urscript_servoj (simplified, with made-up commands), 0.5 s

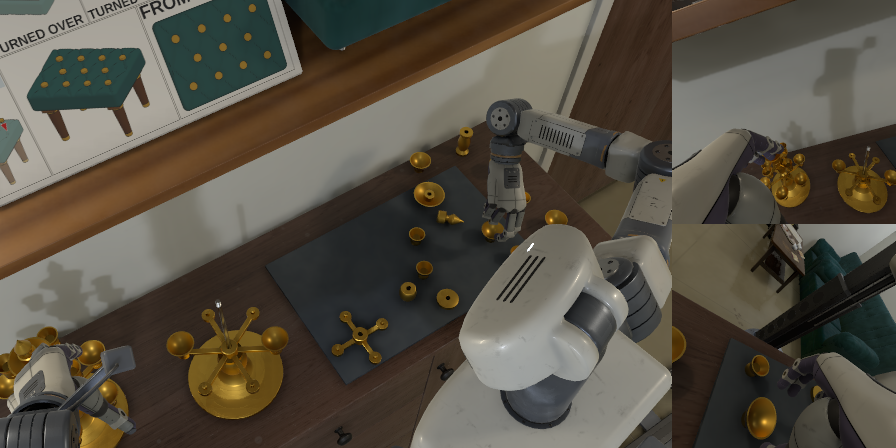R joints 42 72 -59 79 109 -99 -151, 387 -460 77, 10 18 -98, -86 51 0, 59, tips 15 9 124, 24 84 125, 6 84 125, -10 40 66, -21 39 59. L joints 85 84 -34 113 105 -96 41, 400 361 521, 0 -34 -94, -100 0 0, 96, tips 15 12 123, 21 -106 124, 4 -106 125, -13 -107 122, -28 -104 102. Torso joints 749. Base. Camera -28 391 1351, 41 -39 -83, -68 -73 1
right: servoj([0.7380, 1.2583, -1.0259, 1.3870, 1.8993, -1.7223, -2.6289])
right: rq_move(97)
right: set_thumb([0.015, 0.009, 0.124])
right: set_index([0.024, 0.084, 0.125])
right: set_middle([0.006, 0.084, 0.125])
right: set_ring([-0.010, 0.040, 0.066])
right: set_little([-0.021, 0.039, 0.059])
left: servoj([1.4854, 1.4709, -0.5921, 1.9652, 1.8371, -1.6699, 0.7220])
left: rq_move(0)
left: set_thumb([0.015, 0.012, 0.123])
left: set_index([0.021, -0.106, 0.124])
left: set_middle([0.004, -0.106, 0.125])
left: set_ring([-0.013, -0.107, 0.122])
left: set_little([-0.028, -0.104, 0.102])
set_torso([0.749])
set_base([0.000, 0.000, 0.0000])

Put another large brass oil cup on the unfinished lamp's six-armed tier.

right: servoj([0.7222, 1.2315, -1.0331, 1.3544, 1.8794, -1.7061, -2.6560])
right: rq_move(96)
right: set_little([-0.021, 0.039, 0.060])
set_base([0.000, 0.000, 0.0001])
